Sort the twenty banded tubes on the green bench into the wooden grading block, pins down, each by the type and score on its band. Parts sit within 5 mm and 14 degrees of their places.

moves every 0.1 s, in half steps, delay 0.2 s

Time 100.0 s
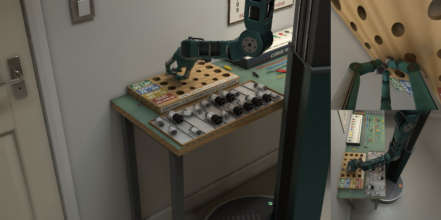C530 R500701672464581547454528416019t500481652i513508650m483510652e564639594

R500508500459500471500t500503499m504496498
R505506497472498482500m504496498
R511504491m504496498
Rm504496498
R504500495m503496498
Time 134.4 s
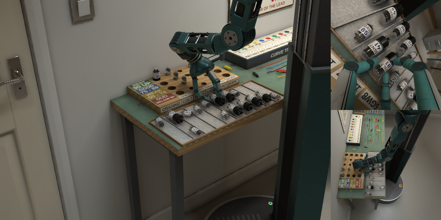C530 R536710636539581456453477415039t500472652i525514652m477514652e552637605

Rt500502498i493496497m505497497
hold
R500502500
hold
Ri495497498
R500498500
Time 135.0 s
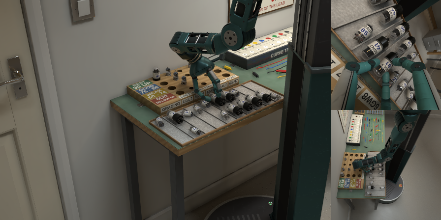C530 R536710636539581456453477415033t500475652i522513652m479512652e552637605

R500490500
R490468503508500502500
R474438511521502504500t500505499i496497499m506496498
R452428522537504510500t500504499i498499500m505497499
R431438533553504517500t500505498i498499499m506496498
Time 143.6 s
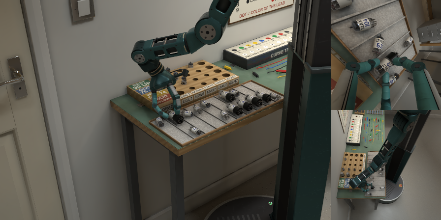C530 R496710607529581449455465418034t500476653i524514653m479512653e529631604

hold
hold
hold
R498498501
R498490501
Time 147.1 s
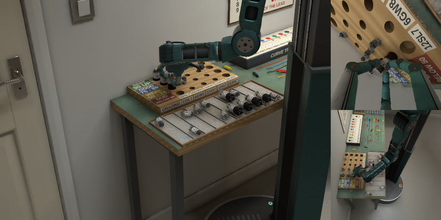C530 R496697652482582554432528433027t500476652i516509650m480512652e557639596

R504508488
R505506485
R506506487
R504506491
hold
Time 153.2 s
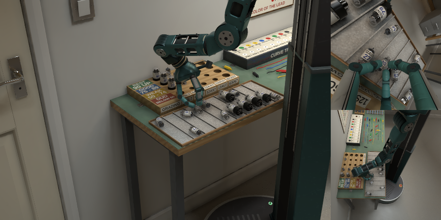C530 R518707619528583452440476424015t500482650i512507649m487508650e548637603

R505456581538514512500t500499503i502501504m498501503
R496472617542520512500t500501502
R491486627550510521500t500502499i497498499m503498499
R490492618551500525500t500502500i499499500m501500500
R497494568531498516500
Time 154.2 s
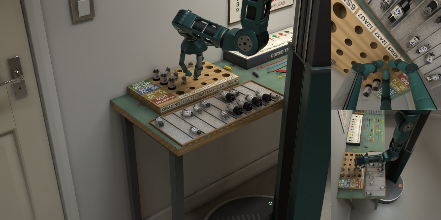C530 R518692651498600502442501418014t500484653i514508653m487508652e561639597

R500490496497500499500t500494500i505503500m494503500
R494496475486498492500
R488508453473496486500
R483524430459492478500
R484536416448492473500
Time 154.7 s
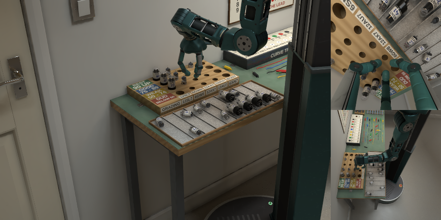C530 R517691649501600498443499418024t500479653i518510653m482510652e560639597

R487536414448492473500
R491528424455492476500
R498518450472494484500
R503512475488498491500
R505506490495502496500
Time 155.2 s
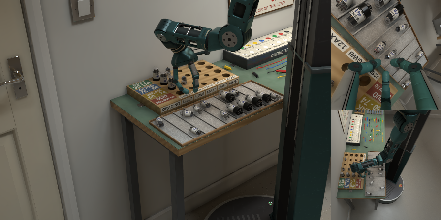C530 R514699627524588460446478419026t500478653i519511653m481511652e548637604

R502502499
hold
hold
R503520493496504493500
R508538486492508486500
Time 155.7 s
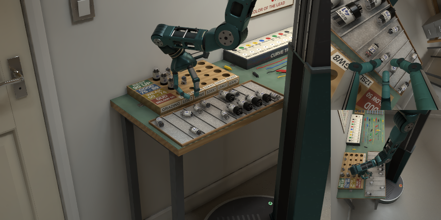C530 R515700624528585455445476420026t500478653i519511653m481511652e546636604

R510542482494506490500
R510538485
R509532488
R506522491
R502510496
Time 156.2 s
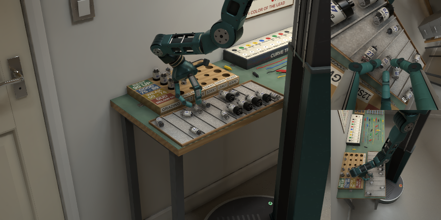C530 R517707621532581451440477423026t500478653i519511653m481511652e543635606

R501504497
Rt500497501
hold
Rt500500501i496498499m502499500
R502504499t500503501i495497499m504498500
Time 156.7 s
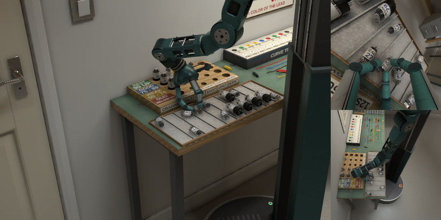C530 R518711620532581451441477423025t500480652i519511653m481511652e543635606

R500506500
R500506500t500500499i498499499m502499499
Rt500503498i494497497m506497497
Ri493496496m507496496
Ri493496497m506497497
R500496500
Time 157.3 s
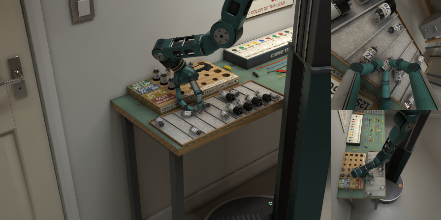C530 R518712620532581451441476423020t500482652i516509652m483510652e542635606

R500486500
R502464499504496507500t500504498i496498498
R504442500508492514500t500505498i501500501
R508434505519490524500t500504498i503501502
R511436519528490527500t500505498i502501501m505496497
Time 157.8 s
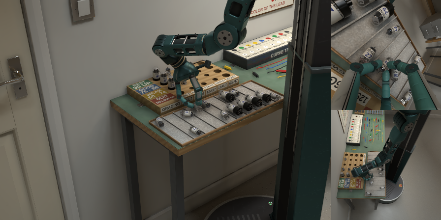C530 R518708620531582452442476422016t500482652i510506650m484509652e545636604

R510448559536504520500m505496497
R502464599541518513500i499499499m505496497
R493478624546516519500m505495498
R488488627553504529500i500499500m504495498
R489492624556496531500m504495498
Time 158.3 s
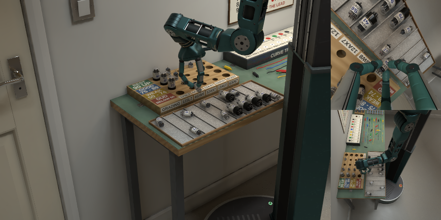C530 R519694632514596477445488417017t500482652i512507651m484509651e558639598

R486492623556494531500m505495497
R481494622555490532500i497498498m505495497
R474498623554486531500m505495497
R464504622552484527500i498499499m504495498
R461512613545482524500i500500501m504495498
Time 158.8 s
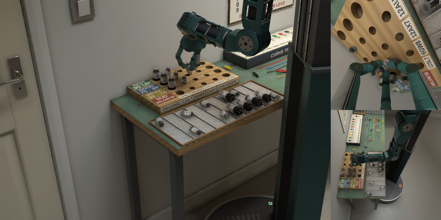C530 R513691670483595527447514416016t500482652i511506650m484509652e563639596

R470524577531486516500m504495498
R482532539518492510500i501500500m504494497
R492526514508496505500m504494498
R498514504m504494498
R500506500t500504498i501501501m503495498
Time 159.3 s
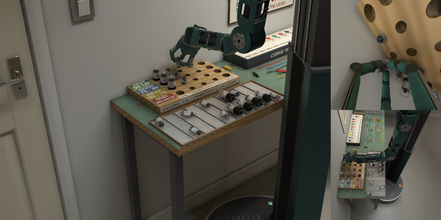C530 R505697691465580549453530417016t500482652i511506650m484509652e559639600

Rt500503498i502501501m503496498
Rt500502499i501501501m502497499
Rm502497499
Rm502497499
R502508499495498499500t500503499m502497499
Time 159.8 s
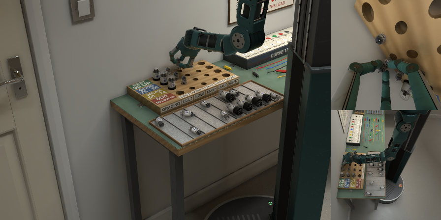C530 R505698692464580549453530417018t500482652i512507651m483510652e559639601

R502516499489498497500m502497499
R500516500491498496500m502497499
R498512501m503497498
R498508504m503497498
R498504504m503497498
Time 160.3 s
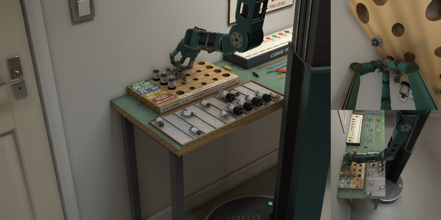C530 R505701691465583544455526415018t500482652i512507651m483510652e558638602

R500504500m502497499
R498506497497500499500m502497499
R499508498484500489500m503497499
R498506501471500480500m502497499
R497504502470500478500m502497499
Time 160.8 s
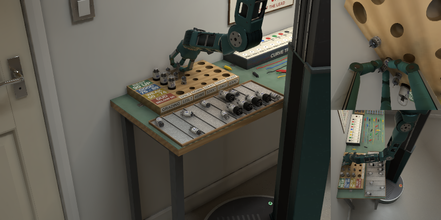C530 R505702691466584542455525414018t500482652i513507651m483510652e557638603

R497506502474500481500m502497499
R499506503474500481500m502497499
R500506504475500482500m502497498
R499506505484500489500m503497498
R497504507492500495500i499499499m503496498
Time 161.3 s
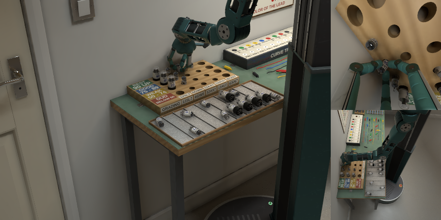C530 R505704691483597520459511410018t500482651i512507651m483510652e549635613

Rt500503499i498499499m504496499
Rt500504499m504495499
R502502499t500504498i498499499m505495498
R506502494i498499499m505495498
R510502489m505495497
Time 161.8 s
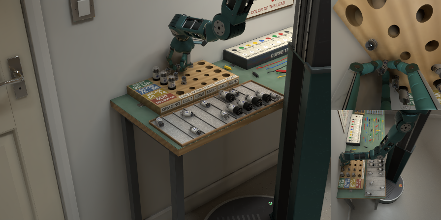C530 R505704691487598514459508409016t500482652i511506650m483510652e545633618

R510498489t500503499i501501500m503496498
R506498491t500502499i502501501m502497498
Rm502497499
Rm503497499
Rm503497499
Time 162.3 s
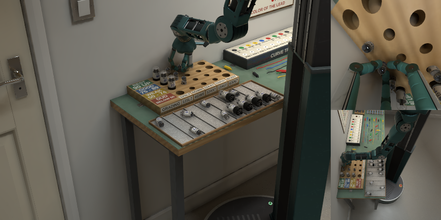C530 R506704689487598514459508409017t500482651i511506650m483510652e548635615

Rm503496498
R499504503m503496498
R499508503m503496498
R499506503m502497499
Rm502497499
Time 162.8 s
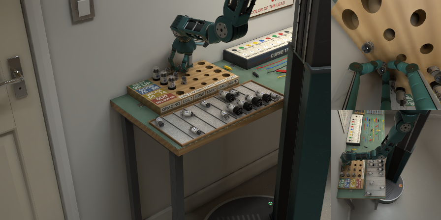C530 R506705690487598514459508409017t500482651i511507650m483510652e547635615

Ri502501501m502496499
Rm503496499
Ri501501501m502497499
Rt500501500i500500501m501499499
Rt500499500i501500500m499500500
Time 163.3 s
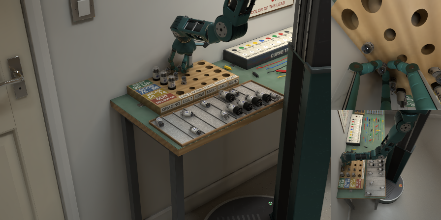C530 R506705690487598514459508409017t500482651i511507650m483510652e547634616

Rt500498500m499501500
Rt500498500i502501500m498501500
Rt500498500i503502501m498501500
Rt500497500i505503501m498501500
Rt500498500
